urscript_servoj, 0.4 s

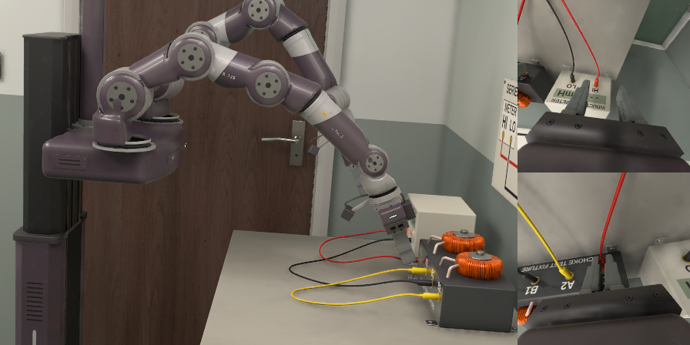R joints -4 57 37 37 -4 24 6, 672 -149 53, 43 0 -90, -2 100 -1, 11. L joints -13 50 -3 97 -26 13 38, 588 90 145, 41 0 -91, -2 100 0, 50. Torso joints 822. Base. Camera 423 -1832 560, -5 98 -20, 100 6 6
servoj([-0.0765, 1.0003, 0.6399, 0.6386, -0.0715, 0.4206, 0.1109]) # right
rq_move(226) # right
servoj([-0.2241, 0.8735, -0.0487, 1.7011, -0.4542, 0.2203, 0.6653]) # left
rq_move(120) # left
set_torso([0.822])
set_base([0.000, 0.000, 0.0000])

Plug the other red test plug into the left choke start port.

servoj([-0.0716, 1.0920, 0.5666, 0.5655, -0.0561, 0.4328, 0.0946]) # right
rq_move(255) # right
servoj([-0.2225, 0.8878, -0.0549, 1.6859, -0.4312, 0.2289, 0.6406]) # left
set_base([0.000, 0.000, -0.0003])
